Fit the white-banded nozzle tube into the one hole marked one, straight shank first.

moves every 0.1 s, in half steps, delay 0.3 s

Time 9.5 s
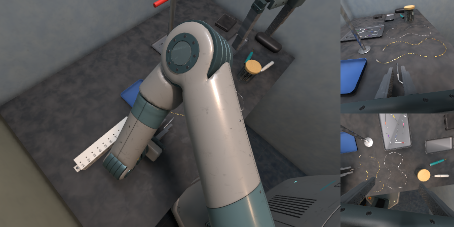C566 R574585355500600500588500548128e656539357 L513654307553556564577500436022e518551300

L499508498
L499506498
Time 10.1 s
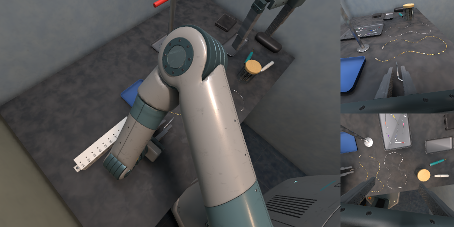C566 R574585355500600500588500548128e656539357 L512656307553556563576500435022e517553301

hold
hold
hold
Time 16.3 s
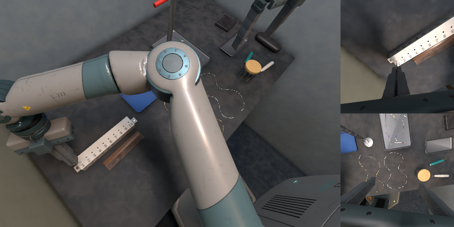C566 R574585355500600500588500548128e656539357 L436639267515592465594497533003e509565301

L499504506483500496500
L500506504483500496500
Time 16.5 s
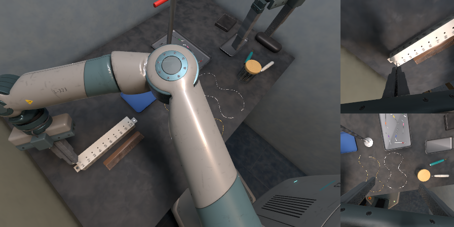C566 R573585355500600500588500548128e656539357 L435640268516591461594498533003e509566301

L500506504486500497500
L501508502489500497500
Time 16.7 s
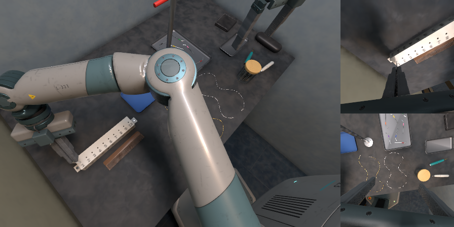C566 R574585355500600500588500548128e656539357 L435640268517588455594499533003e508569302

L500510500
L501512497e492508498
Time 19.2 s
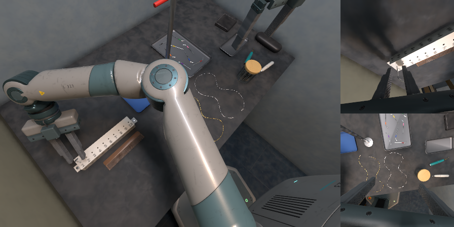C566 R573585355500600500588500548128e656539357 L435646269519583447594500533030e506576302

L495460510
L493440519
L491424524e492462491
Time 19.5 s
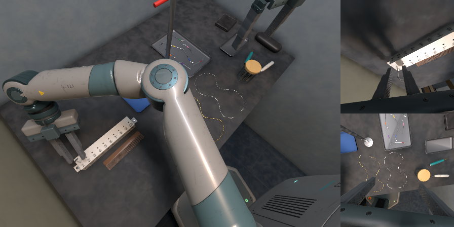C566 R574585355500600500588500548128e656539357 L435645269519583447594499534030e506576302

L491412527e485454488
L490414525e484458486
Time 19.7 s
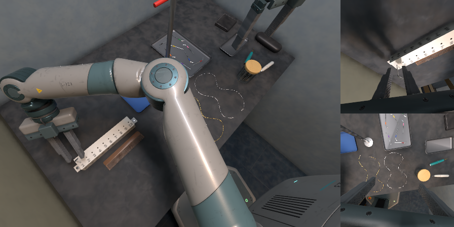C566 R573585355500600500588500548128e656539357 L434641271519583447594500533030e506574301

L492424521e483466487
L495446515
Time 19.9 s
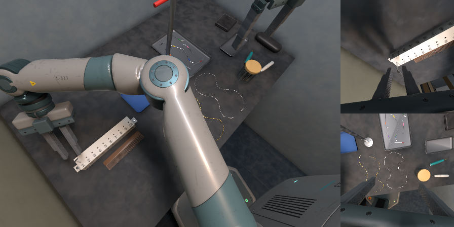C566 R573585355500600500588500548128e656539357 L434637273519583447594500533030e506572301

L498468508
hold
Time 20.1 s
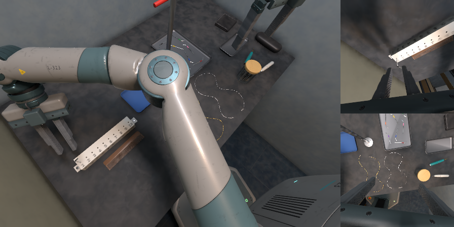C566 R574585355500600500588500548128e656539357 L433629275519583447594500533030e505568300

hold
hold
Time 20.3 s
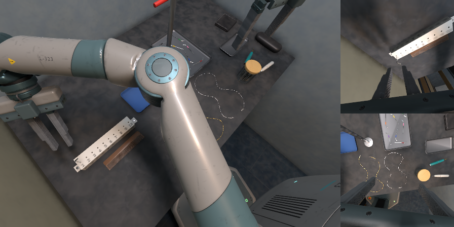C566 R573585355500600500588500548128e656539357 L432623277519583447594500533030e504564299

hold
L501500497
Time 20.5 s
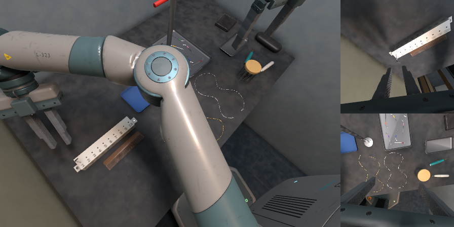C566 R573585355500600500588500548128e656539357 L432622277519583447594500534030e503564299

hold
L502502496
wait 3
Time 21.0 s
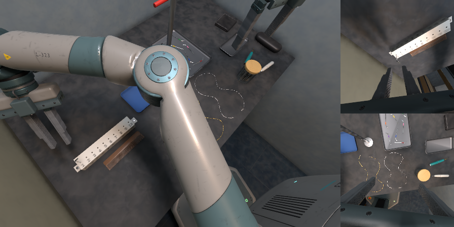C566 R574585355500600500588500548128e656539357 L432622277519583447594500534030e503564299

hold
hold
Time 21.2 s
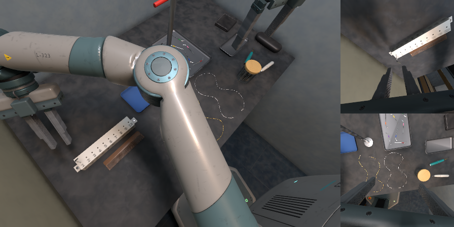C566 R573585355500600500588500548128e656539357 L432622277519583447594499534030e504564299

hold
hold
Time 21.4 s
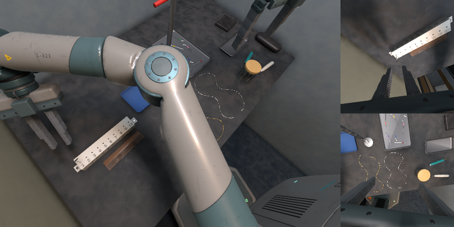C566 R574585355500600500588500548128e656539357 L432622277519583447594500534030e504564299

hold
hold
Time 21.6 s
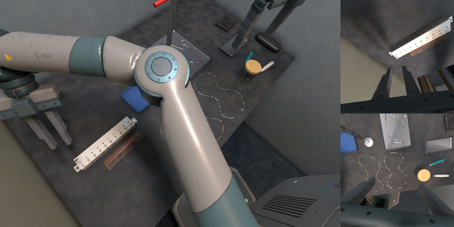C566 R574585355500600500588500548128e656539357 L432622277519583447594500534030e504564299

hold
hold
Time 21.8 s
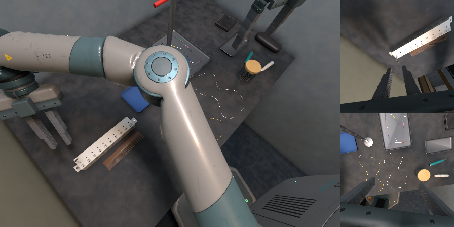C566 R573585355500600500588500548128e656539357 L432622277519583447594500534030e504564299

hold
hold
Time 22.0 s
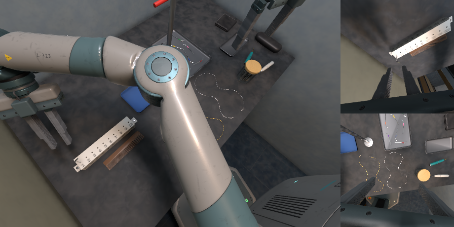C566 R574585355500600500588500548128e656539357 L432622277519583447594500534030e504564299

done
